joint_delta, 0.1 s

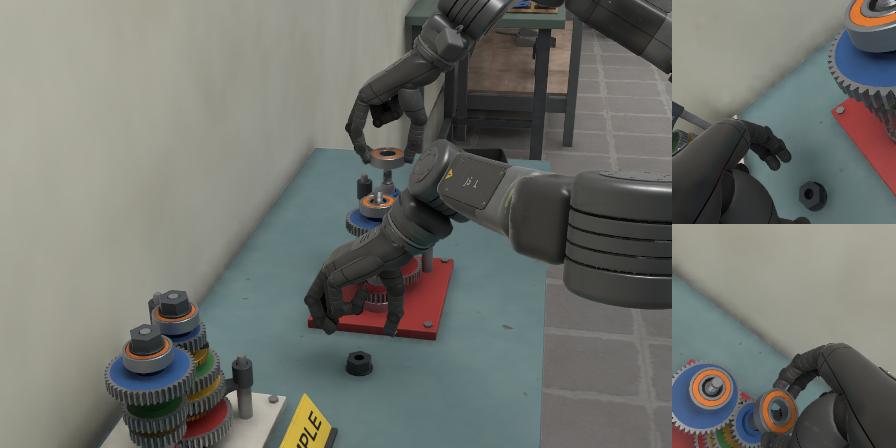R joints 126 17 -98 97 -100 81 -99, 521 6 1028, 0 0 -100, 100 1 0, 38, tips 15 20 124, 24 73 126, 7 73 125, -10 42 56, -22 42 51. L joints 119 52 -115 117 62 -62 74, 518 209 886, 0 0 -100, -100 0 0, 56, tips 15 -11 124, 23 -82 125, 6 -82 125, -10 -40 66, -21 -39 60. Torso joints 203. Base. Camera 326 1105 1435, 22 -88 -42, -97 -23 -2

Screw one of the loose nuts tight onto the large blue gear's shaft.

R491503493512488494511485t506545481i497474492m499478491r500500500l500500500 L480493496499470499527490t500495500i501505500m500505500r500500500l500500500 B500500500
